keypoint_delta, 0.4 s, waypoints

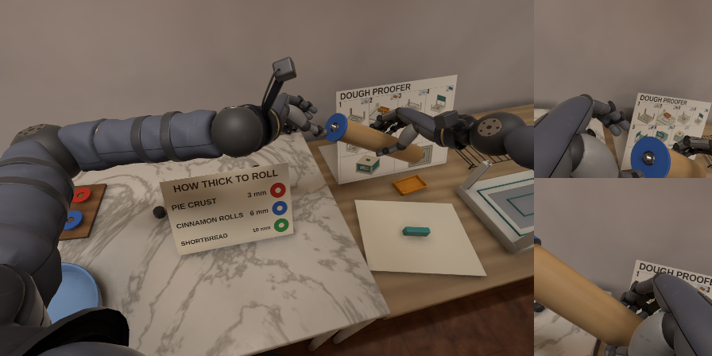R 263 421 465, -51 84 16, -11 -25 96, 41, tips 14 18 124, 22 74 125, 4 74 125, -13 75 122, -27 73 109. L 99 335 432, 83 52 20, 26 -4 -96, 51, tips 15 -13 125, 24 -79 125, 7 -80 126, -10 -40 66, -22 -39 60. Base. Camera 659, 0 77 64, 100 0 0

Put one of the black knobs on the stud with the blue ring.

R499498499499496515502504486t502542485i499478494m501487496r500493498l501497501 L401498513467541500482528485t500495499i500504499m500504499r500500500l500500499 B500500500
